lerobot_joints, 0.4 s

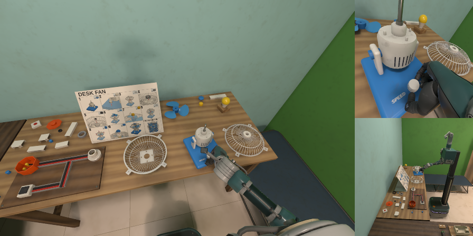R joints -15 38 -17 114 -5 -58 90, 431 -245 25, 26 27 -93, 72 -70 0, 20, tips 17 23 106, 17 71 107, 6 44 68, -10 40 60, -22 41 54. Torso joints 808. Base. Camera 128 -19 726, 65 -12 -75, -19 -98 0
{"j1.pos": -15.1, "j2.pos": 38.0, "j3.pos": -16.9, "j4.pos": 114.2, "j5.pos": -4.8, "j6.pos": -58.3, "j7.pos": 90.5, "grip.pos": 21, "thumb_x.pos": 16.9, "thumb_y.pos": 22.7, "thumb_z.pos": 106.3, "index_x.pos": 17.2, "index_y.pos": 70.5, "index_z.pos": 107.2, "middle_x.pos": 6.1, "middle_y.pos": 44.3, "middle_z.pos": 67.8, "ring_x.pos": -10.0, "ring_y.pos": 40.2, "ring_z.pos": 60.0, "little_x.pos": -22.2, "little_y.pos": 40.5, "little_z.pos": 53.6, "t1.pos": 807.5, "forward.pos": 0.0, "left.pos": 0.0, "turn_left.pos": 0.0}

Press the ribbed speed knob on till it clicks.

{"j1.pos": -15.1, "j2.pos": 38.1, "j3.pos": -16.8, "j4.pos": 114.6, "j5.pos": -4.6, "j6.pos": -58.6, "j7.pos": 90.4, "grip.pos": 12, "thumb_x.pos": 17.0, "thumb_y.pos": 27.7, "thumb_z.pos": 106.3, "index_x.pos": 17.0, "index_y.pos": 65.3, "index_z.pos": 107.2, "middle_x.pos": 6.1, "middle_y.pos": 43.2, "middle_z.pos": 73.9, "ring_x.pos": -10.0, "ring_y.pos": 40.7, "ring_z.pos": 66.1, "little_x.pos": -21.2, "little_y.pos": 38.7, "little_z.pos": 59.4, "t1.pos": 807.6, "forward.pos": 0.1, "left.pos": 0.1, "turn_left.pos": 0.0}
